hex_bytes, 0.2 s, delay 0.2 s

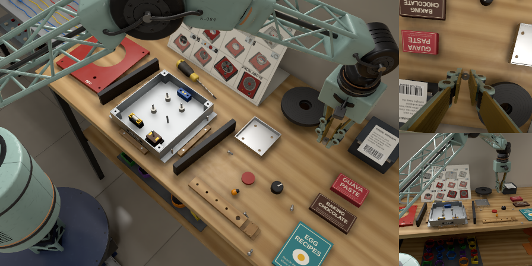R 365 868 550, 2 100 0, -74 1 67, 16. Base. Camera 947, 0 84 55, 100 0 0

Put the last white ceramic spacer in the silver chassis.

96FA837E5800800800F26800800800
